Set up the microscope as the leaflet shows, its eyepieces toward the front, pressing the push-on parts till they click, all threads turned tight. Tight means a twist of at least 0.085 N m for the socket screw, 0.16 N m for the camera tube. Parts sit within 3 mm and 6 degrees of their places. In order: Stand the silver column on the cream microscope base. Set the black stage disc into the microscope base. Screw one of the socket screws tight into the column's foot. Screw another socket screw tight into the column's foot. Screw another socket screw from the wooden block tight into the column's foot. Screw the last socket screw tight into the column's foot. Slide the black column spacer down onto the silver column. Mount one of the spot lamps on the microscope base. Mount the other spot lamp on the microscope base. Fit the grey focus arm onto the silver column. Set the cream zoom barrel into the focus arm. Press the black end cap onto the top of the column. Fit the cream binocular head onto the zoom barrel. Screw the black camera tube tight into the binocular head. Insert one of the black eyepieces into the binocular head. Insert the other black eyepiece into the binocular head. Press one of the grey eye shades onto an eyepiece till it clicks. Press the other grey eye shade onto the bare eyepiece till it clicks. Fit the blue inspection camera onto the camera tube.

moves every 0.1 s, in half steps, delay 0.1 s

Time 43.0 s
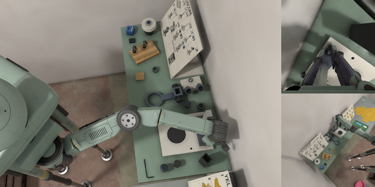C564 R555810328499600509424505435018e466741337

R500500500500500500489
R498500500
hold
hold
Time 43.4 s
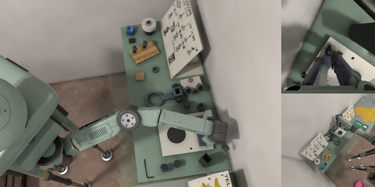C564 R554810327499600509424505436007e466741337

R500498504502508500500e500492496
R500500504500542504500
R502500502500578508500
R502500502501598510497
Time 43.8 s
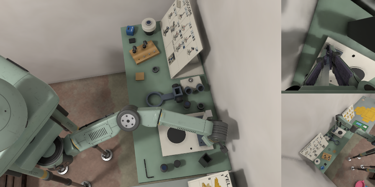C564 R555810327499600509409503458006e466741337

R502500502500606508500
R502500502498606508500
R502500502499606510500
R502500502501602510500
